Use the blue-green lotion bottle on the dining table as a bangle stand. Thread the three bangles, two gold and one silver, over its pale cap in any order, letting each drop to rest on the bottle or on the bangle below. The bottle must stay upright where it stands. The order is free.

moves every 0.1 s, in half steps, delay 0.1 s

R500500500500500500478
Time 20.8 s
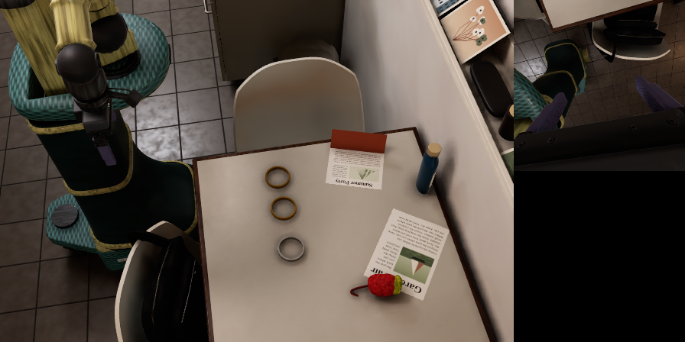C556 R406755440500600500513500401110e396663511

R513512502
R535530506500502497500
R558546507498508491500
R572556507495514483500
R577562510494518479500
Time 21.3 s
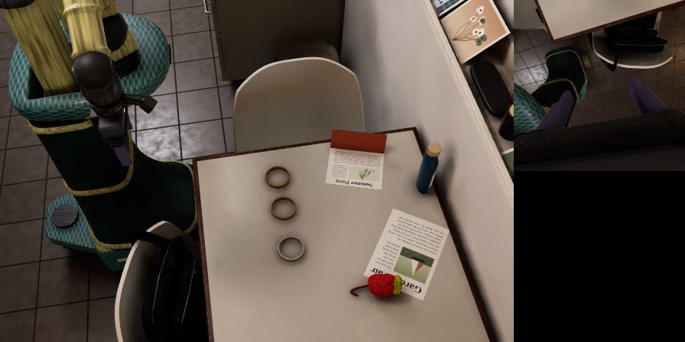C556 R415763441504600499508499400088e399664509

R579564509494522476500
R580562507493522474500
R580560507493522474500
R576558509494522473500
R571554506493520474500
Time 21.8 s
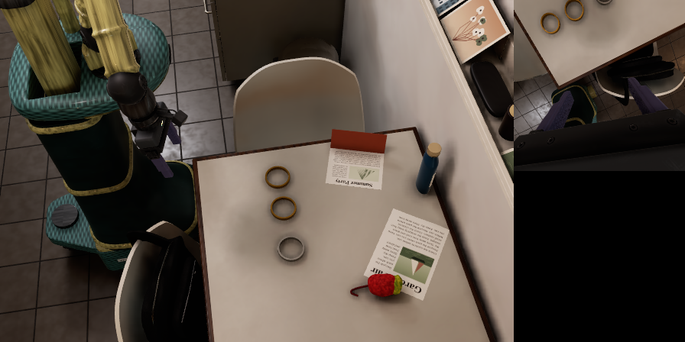C556 R438780444526596490487493401088e405666503

R558544504494518479500
R538528503496512487500
R521514502498506491500
R515510502499504493500
R513510499499504496500
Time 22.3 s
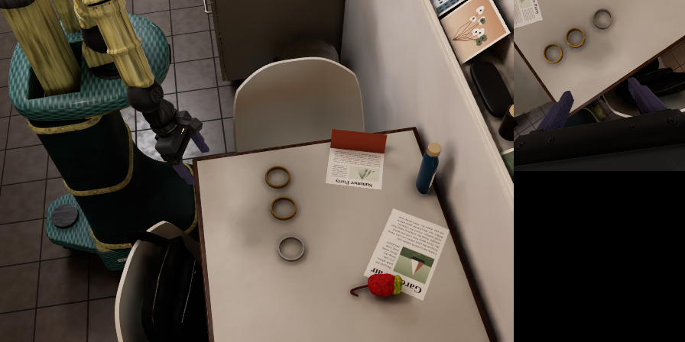C556 R449789445537591482474492404088e405670494

R516510499499504496500
R517510501497504494500
R514510501497504494500
R511512503502504496500
R514512506502502496500e509508489
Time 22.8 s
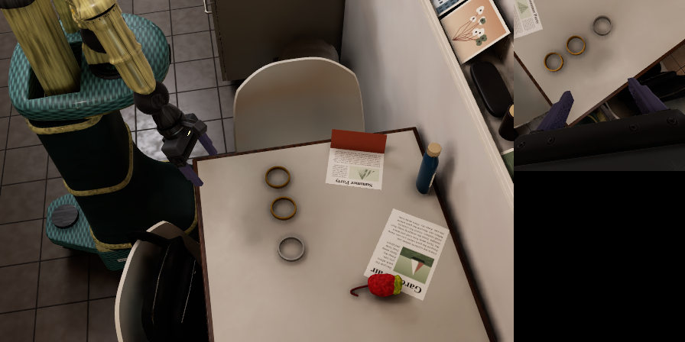C556 R453793445540589480469492405088e401672487

R517510504497504494500e537504504
R523514501498506491500e559504511
R528520498496508490500e570512511
R533522500496510490500
R531522501496510490500
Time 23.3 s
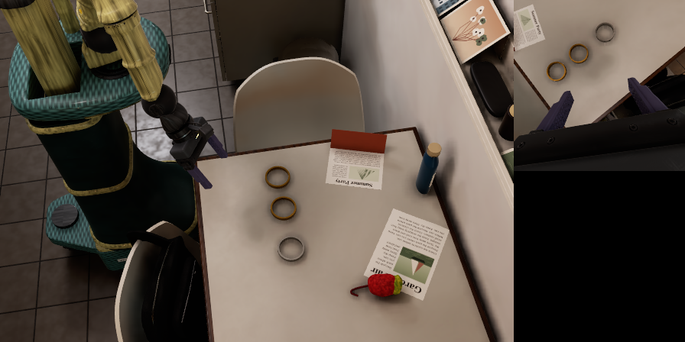C556 R459797446545586476464493407088e411675487

R531524501496510487500
R547538503495514483500
R562552505495520480500e616558502
R571562506495522477500e638578517
R572564507494522476500e640592528
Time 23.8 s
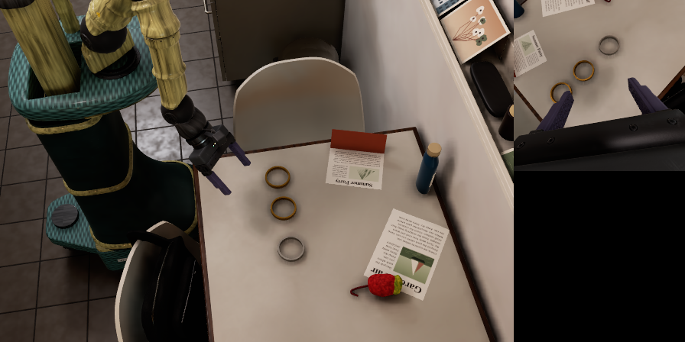C556 R472808446553578466450496413088e433684487

R562560508495518480500e620592536
R553554508495512486500e601586545
R548554508499508490500e602592569
R545558507500504494500e600604588
R542560510e587610594
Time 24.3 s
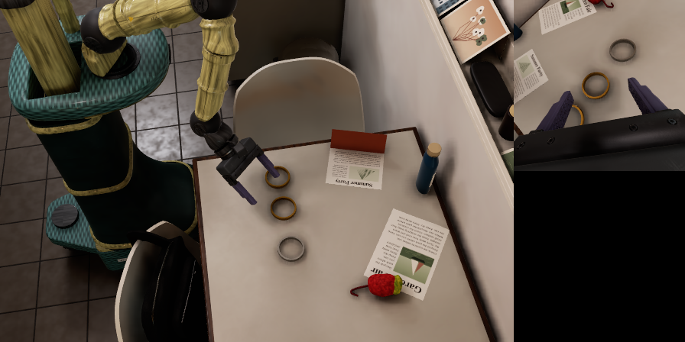C556 R489826448559568456440500420088e471715504

R531554507e565600585
R520540504e544584568
R510522502e522548539
hold
hold
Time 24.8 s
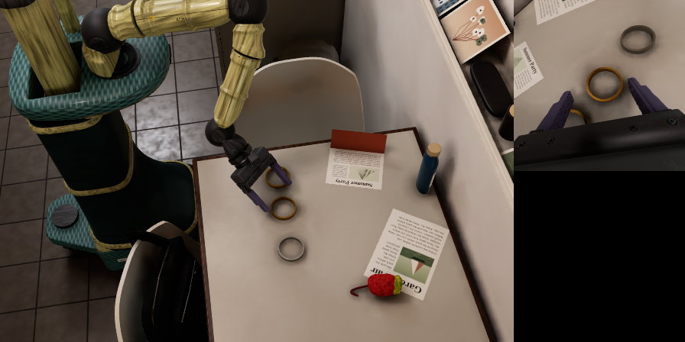C556 R494835449559568455439500420088e481732518

hold
R507510490
R514520479
R515522478
R512518481
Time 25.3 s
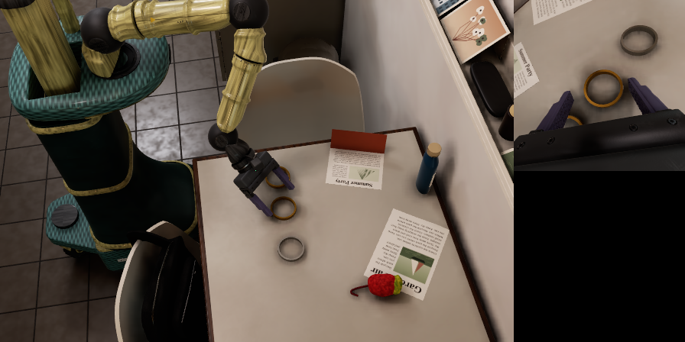C556 R496838446559568455439500420088e481735517

R511514485
R508510488
R504504496
R500500500
R500500503500500500471
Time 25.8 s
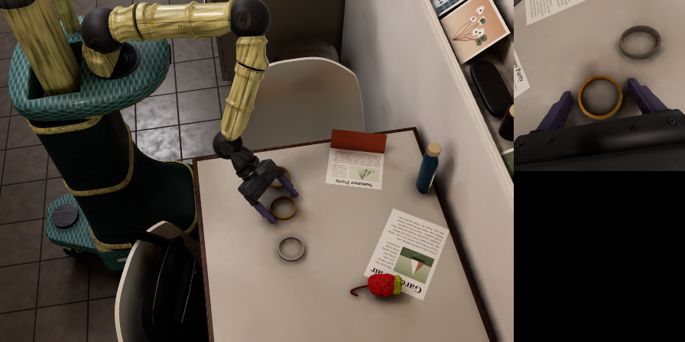C556 R498841443559568455439500421088e482738514

hold
R500500500
hold
hold
hold
R510472502
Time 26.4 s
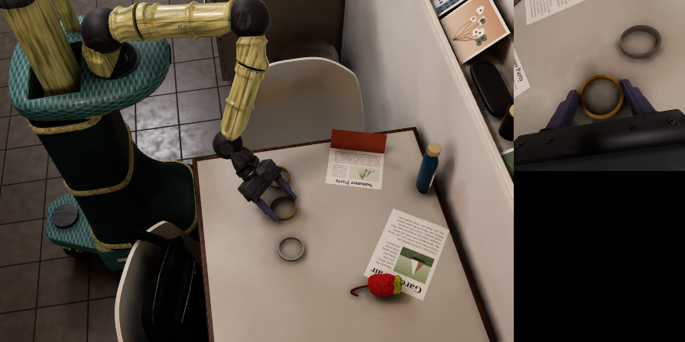C556 R498841443559568455439500421069e482738514

R520444504
R537428507500496500500e482426516
R552424509500492500500e477422513
R567426511500488500500e475430512
R577434513500486500500e477442510
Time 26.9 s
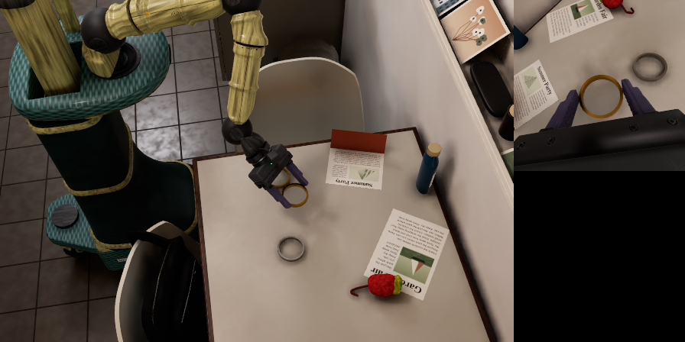C556 R508825445560568458443500418069e478724517

R582442515500484500500e480454505
R584448515500484500500e483464499
R587452515500486500500e485472495
R591454516500486500500e486478488
R591454516500486500500e487482480
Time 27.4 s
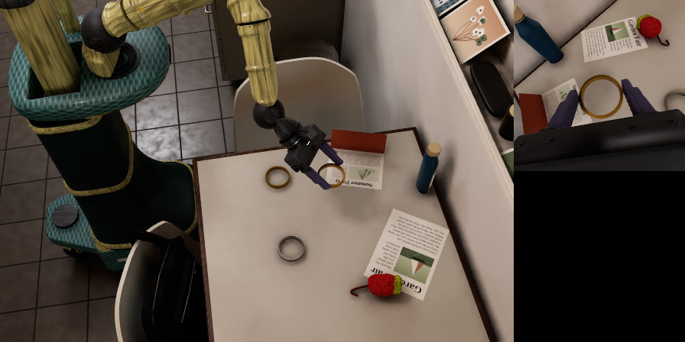C556 R532810449565568467455500411069e473712518

R589456516500486500500e487486474
R589458516500484500500e489494464
R590460515500484500500e490502457
R587464515499486499500e497512465
R582468515499488499500e511526482
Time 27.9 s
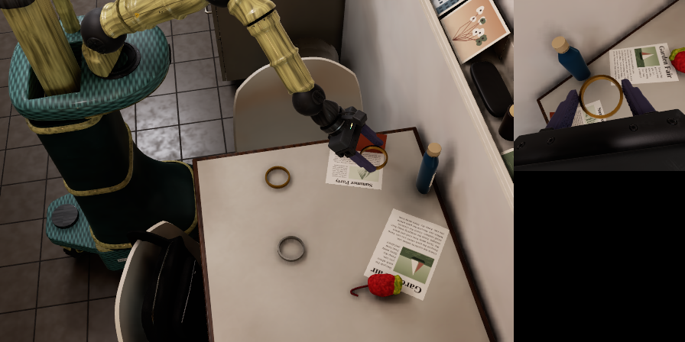C556 R559798454570568477469500405069e470711508

R584472515500490500500e525546504
R590478515500492500500e539568519
R586486513
R577490513
R560494510
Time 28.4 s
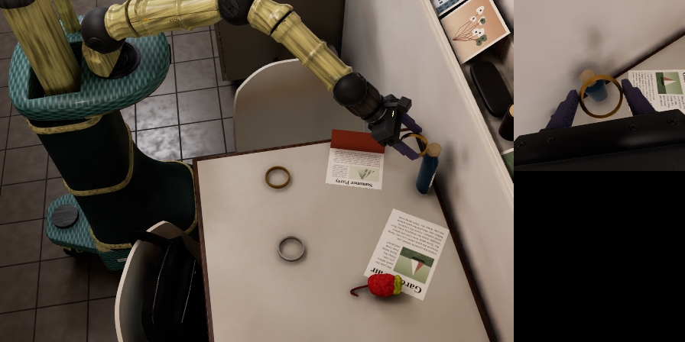C556 R581793457571568481475499403069e477724511

R546498506
R528498504
hold
hold
hold
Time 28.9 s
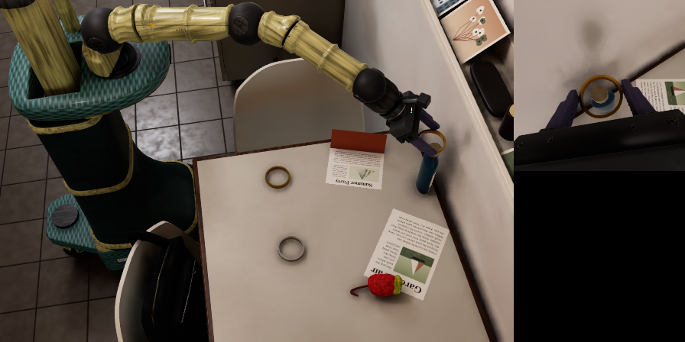C556 R589793459571568481475500403069e481738509

R514520501
R524540502
R518554502
R507548502500500500500
R500540500
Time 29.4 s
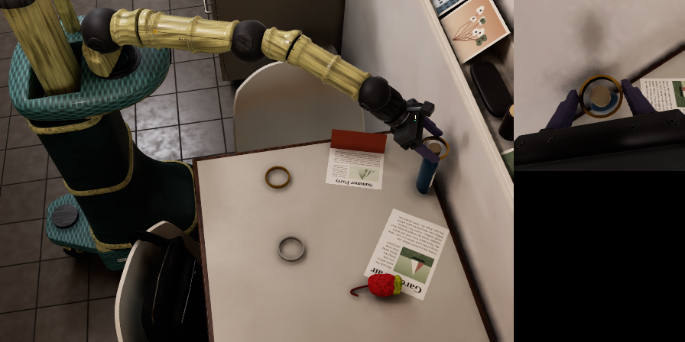C556 R593802459571568481475500403069e482748506

R500534500
R500526500
R500514500500500500519
R500506500
R500502500
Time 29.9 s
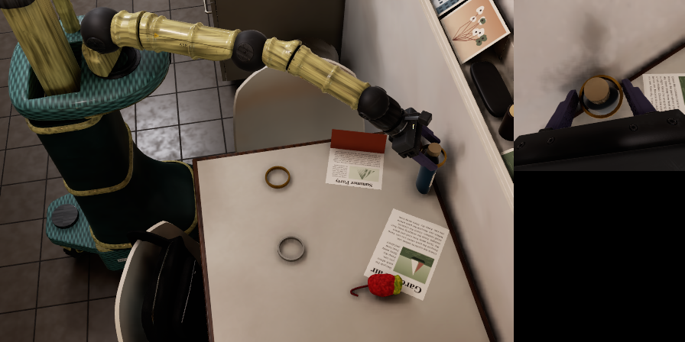C556 R593809459571568481474500403081e482755504

hold
hold
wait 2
R486476502
R473454506
R460450513
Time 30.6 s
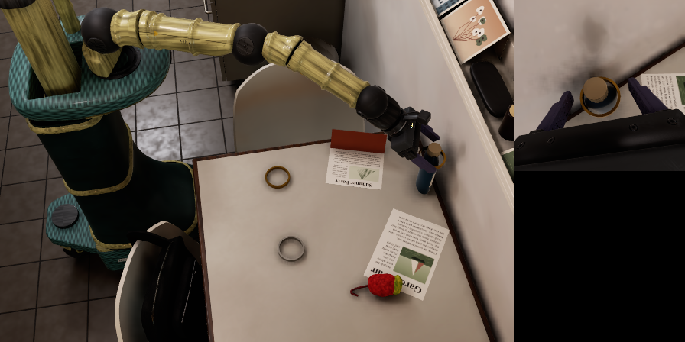C556 R591805459571568481475500403088e482751506

R446466509500500500500e485396531
R439474510
R435484509
R432498506
R430512507e468438486
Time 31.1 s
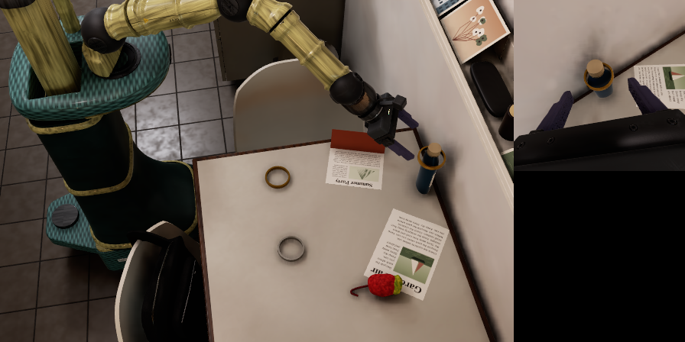C556 R576798462571567481474500403088e477722512

R426516506e479454506
R427524510e494474532
R432530511e505488547
R425534510e505494544
R412536508501500499500e503494535
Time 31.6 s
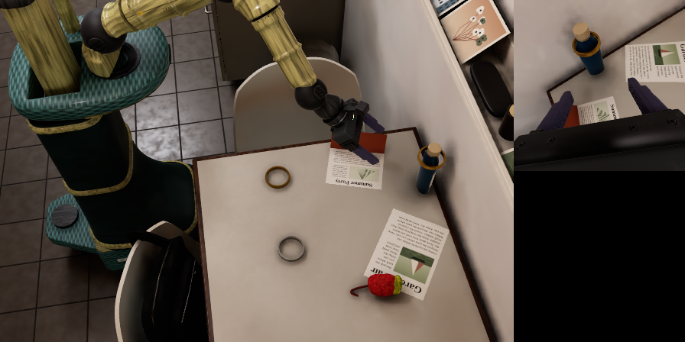C556 R556804464571568481474500403088e472711516

R402538506
R401538507
R401540507
R401542507
R399544506
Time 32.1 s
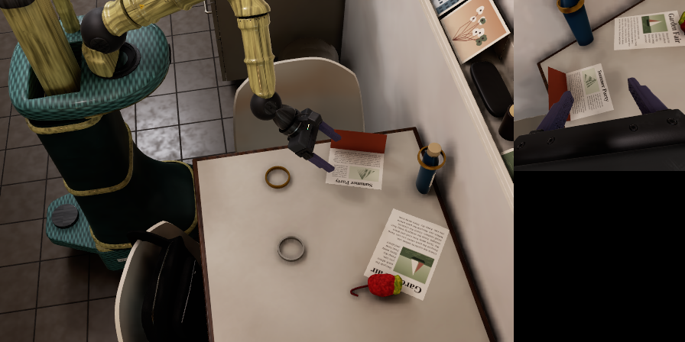C556 R528814466572567481474500403088e473711523

R401542507e510524488
R403544507e512530481
R405546509e515540475
R412546508
R420542508
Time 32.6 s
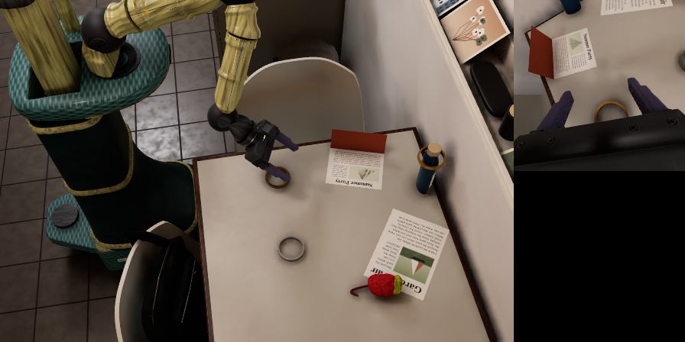C556 R501826469571567481474500403088e477719520

R435534506
R450526505
R472518502
R489508500
hold
